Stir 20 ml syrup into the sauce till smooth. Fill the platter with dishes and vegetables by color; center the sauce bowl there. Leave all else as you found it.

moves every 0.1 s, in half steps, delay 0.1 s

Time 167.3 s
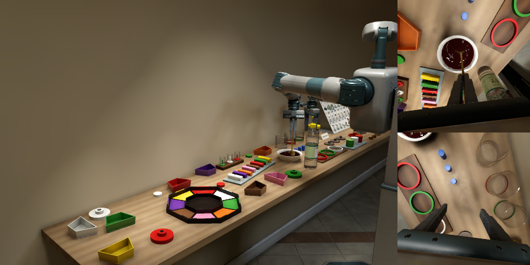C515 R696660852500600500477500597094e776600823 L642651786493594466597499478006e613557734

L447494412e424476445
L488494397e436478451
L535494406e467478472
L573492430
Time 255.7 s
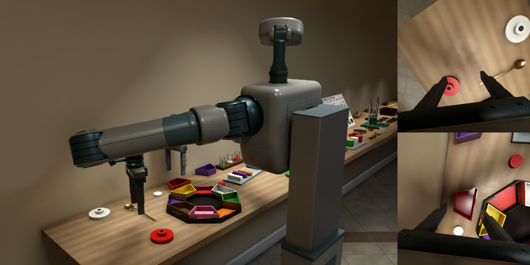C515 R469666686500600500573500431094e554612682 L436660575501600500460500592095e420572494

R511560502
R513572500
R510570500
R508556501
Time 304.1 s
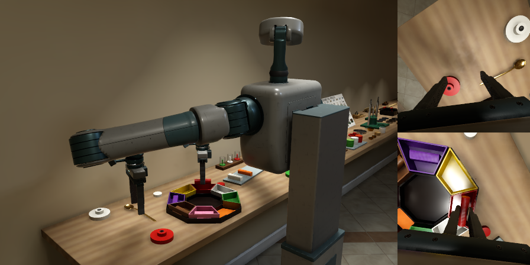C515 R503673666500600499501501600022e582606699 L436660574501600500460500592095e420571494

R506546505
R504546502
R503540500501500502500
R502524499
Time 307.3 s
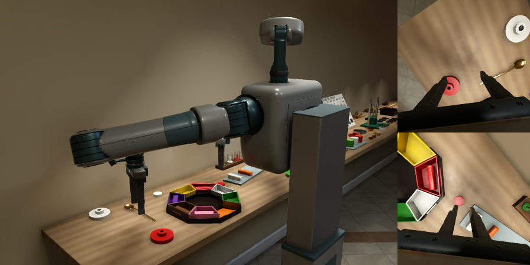C515 R533663700500600500522500598034e621593708 L437660575501600500460500592095e420571494

R612502623500522500500
R612502623500522500500e590462493
R612502623500522500500
R611502622502522499500
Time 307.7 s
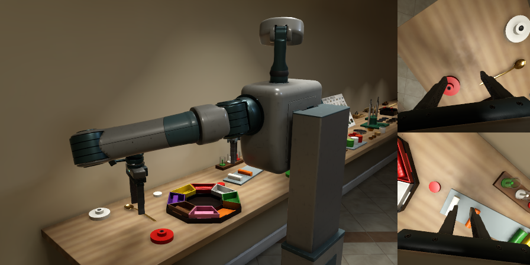C515 R552664721500600499534501594034e637587706 L437660575501600500460501592095e420572494

R611502622503522500500
R611502622502522499500
R612502623503522500500
R611502622502522499500
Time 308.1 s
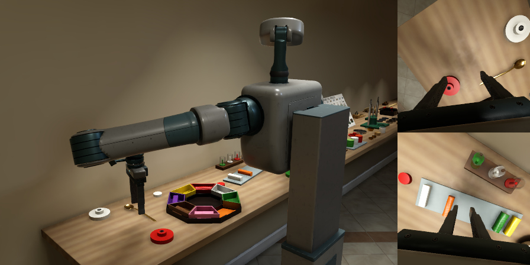C515 R571665742500600499546500589034e647583704 L437660575500600500460500592095e420572494

R611502622503522500500
R609502618502522499500
R605500614502520499500
R592500599502518499500
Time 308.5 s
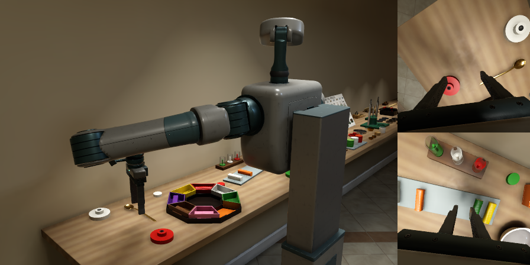C515 R589666762500600499557501582034e648582704 L437660575500600500460500592095e420572494

R572500576503514500500
R547498550503510500500
R524498525
hold
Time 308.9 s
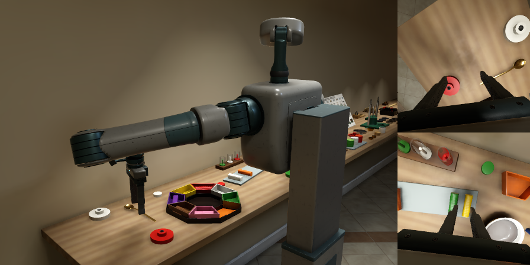C515 R601666775500600499564501577034e646582705 L437660575500600500460501592095e420572494

hold
hold
hold
hold
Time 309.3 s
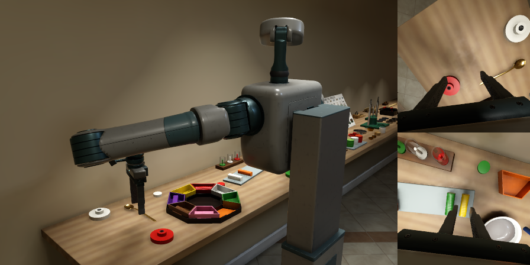C515 R601666776500600500564500577034e646582705 L437660575500600500460501592095e420572494

hold
R498496497
hold
hold
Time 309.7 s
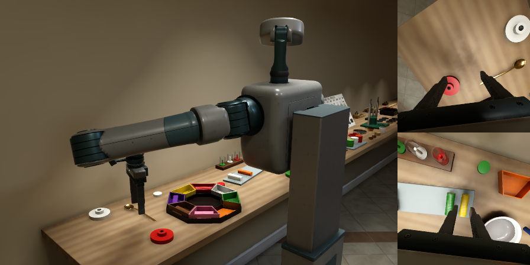C515 R601666776500600500564500577034e646582705 L437660575500600500460501592095e420572494

R503516498500500500503
R506538498
R510564497500502500500
R510576497
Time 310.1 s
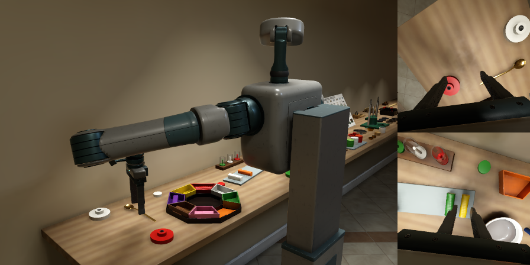C515 R601670776500600500564500577037e645584705 L437660575500600500460501592095e420572494

R508574497
R503560498
R502536499
hold
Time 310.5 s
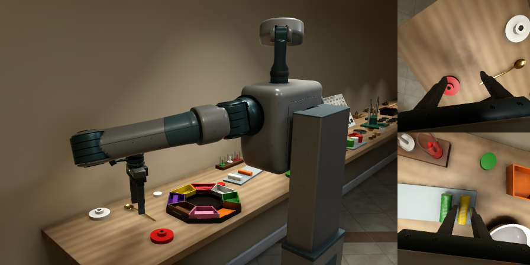C515 R603682776500600500564500576037e642589704 L437660575500600500460501592095e420572494

R500502497
R502498496500500500487
hold
hold
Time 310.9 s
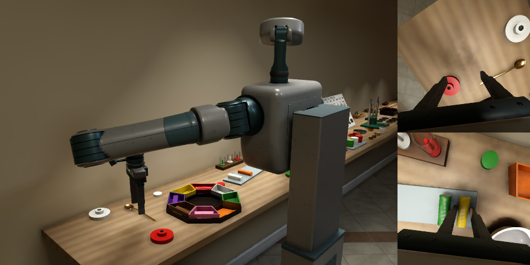C515 R603683776500600500564500576027e642590704 L437660575500600500460501592095e420572494

hold
R500498497500500500497
hold
hold
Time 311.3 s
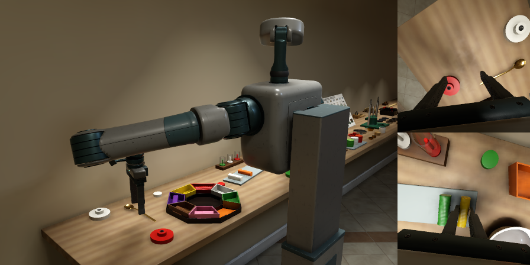C515 R603683776500600500564500576025e642590704 L437660575500600500460501592095e420572494

R500472497
R498444497
R490404490
R475382474500498500500
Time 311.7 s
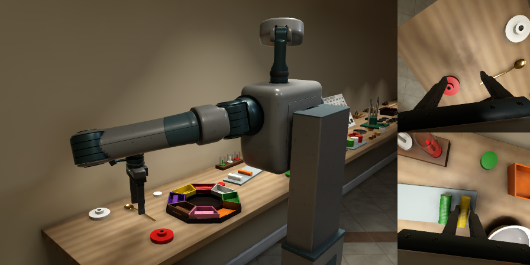C515 R602678776500600500564500576025e644586704 L437660575500600500460501592095e420572494

R445396444500484500500e530452500
R415428414500468500500
R391466392500458500500
R382486383500456500500
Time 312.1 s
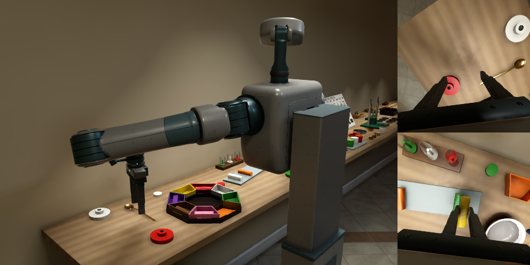C515 R593663766500600500556500583025e649580704 L437659575500600500460501592095e420572494

R379496378497456500500
R378498377497458500500
R378498377498458501500
R379498378498458501500
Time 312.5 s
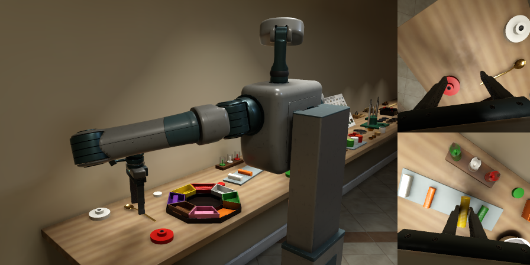C515 R572662747501600500534500594025e644582705 L437660575500600500460501592095e420572494

R379498378498458501500
R377498380498458501500e415526516
R377498380498458501500e406526515
R380498380500458500500e398526514
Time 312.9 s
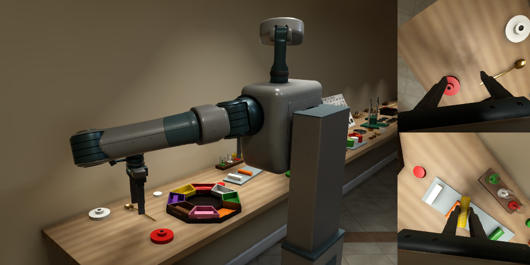C515 R554662729500600500513500599025e636586707 L437660575500600500460501592095e420572494

R380498380500458500500
R380498380500458500500
R380496380498458501500
R382498379498458501500
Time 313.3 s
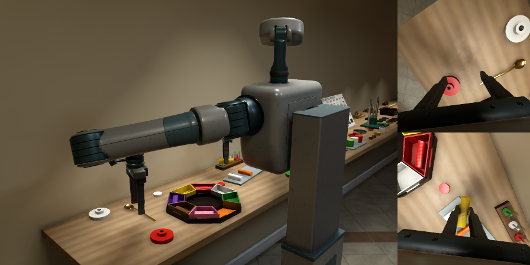C515 R534662710500600501488499599025e618590709 L437660575500600500460501592095e420572494

R380498380498458501500
R380498380498458501500
R380498380498458501500
R380498380498458501500
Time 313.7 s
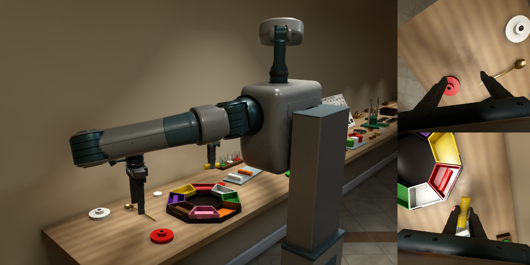C515 R510662687500600500461500592025e590596706 L437660575500600500460501592095e420572494

R381496382500458500500
R384500385500460500500
R395516394501462502500
R412536409500468503500
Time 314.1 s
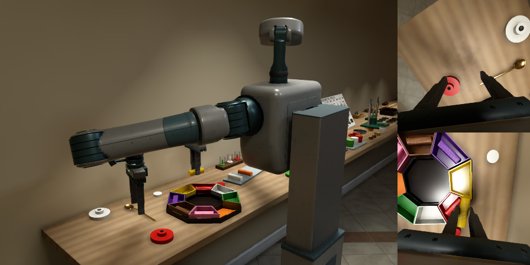C515 R490662668501600500440501580025e566597697 L436660574501600500460501592095e420572494

R443552440500478503500
R473554470
R493540490
R502520499
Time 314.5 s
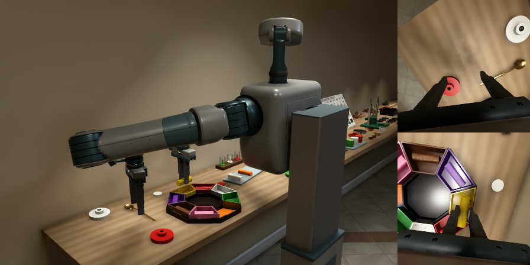C515 R480671658501600500431501572025e558601691 L436660574501600500460501592095e420572494

hold
hold
hold
hold
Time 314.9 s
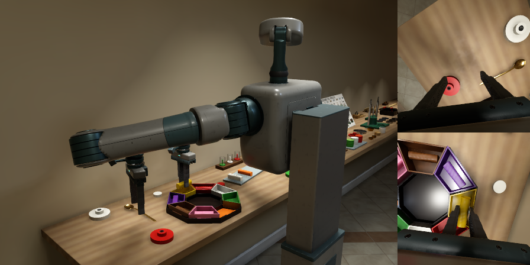C515 R480672658500600500431500572025e558602691 L437660574501600500460500592095e420572494

hold
hold
R507498502
hold
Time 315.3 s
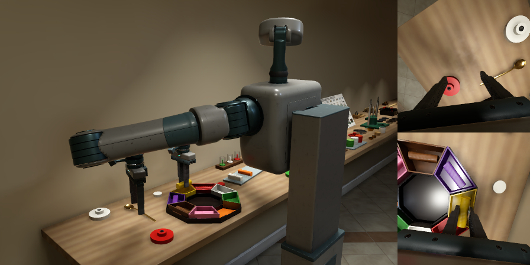C515 R480672658500600500431500572025e559602691 L437660574501600500460501592095e420572494

hold
hold
R502510499
R502524499
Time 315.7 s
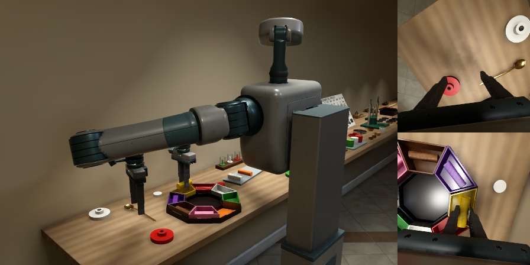C515 R480672658500600500431500572025e559602691 L437660574501600500460500592095e420572494

R502540499
R502546499
R502544499
R502538499
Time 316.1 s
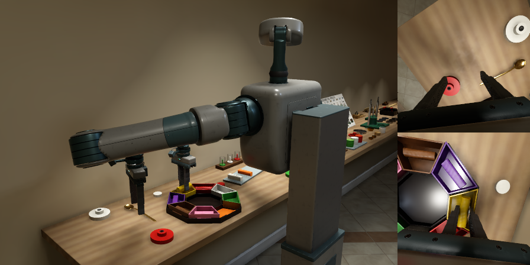C515 R480679658500600500431500572025e559606690 L437660574501600500460500592095e420572494

R503524500
hold
hold
hold
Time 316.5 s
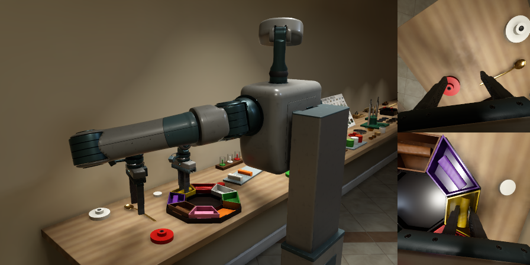C515 R480683658500600500431500572025e559607689 L437660574501600500460500592095e420572494

R503498500500500500504
hold
hold
hold
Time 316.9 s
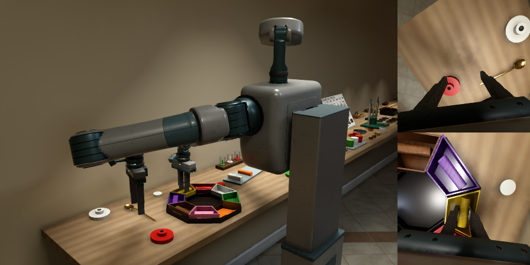C515 R480683658500600500431501572029e559607689 L437660574501600500460500592095e420572494

R502494499
R502476499
R502452499
R503418500
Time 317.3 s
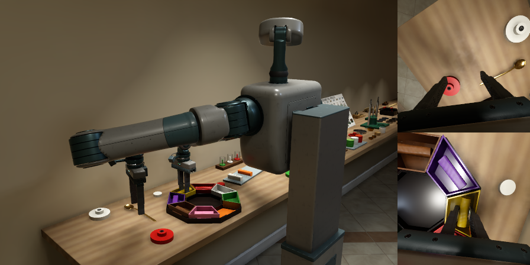C515 R480682658500600500431501572029e559606689 L436660574501600500460501592095e420572494

R503396500
R503400500
R504420499
R504452499
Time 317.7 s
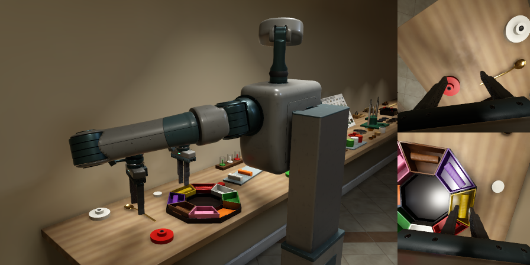C515 R480666658500600500431500572029e558598693 L437660574501600500460500592095e420572494

hold
hold
hold
hold
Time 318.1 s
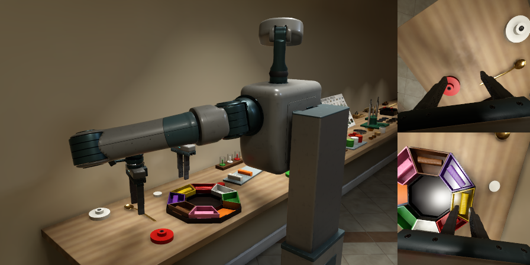C515 R480662658500600500431500572029e558597693 L436660574501600500460501592095e420572494

B500499500
B500495500
B500488500
B500481500
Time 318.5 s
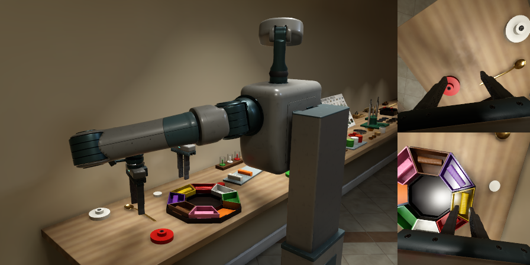C515 R481662658500600500431500572029e559597695 L437660575501600500460500592095e422572495

B500475500
B500469500
B501463500
B501458500
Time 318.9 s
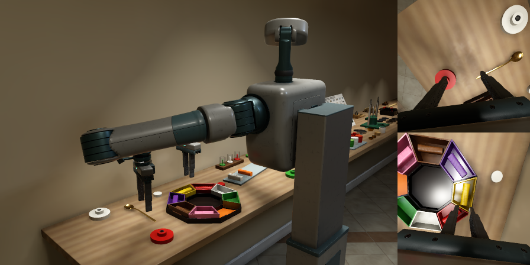C515 R489662667500600500431500572029e569597704 L446660583501600500460500592095e431572505

B500453500
B500448500
B501444500
B501440500
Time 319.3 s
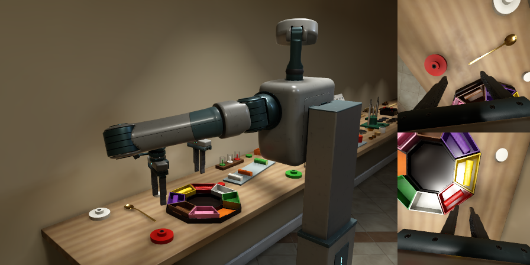C515 R504662681500600500431500572029e584597719 L461660598501600500460500592095e447572520

B500436500
B500432501
B500430501
B501429500
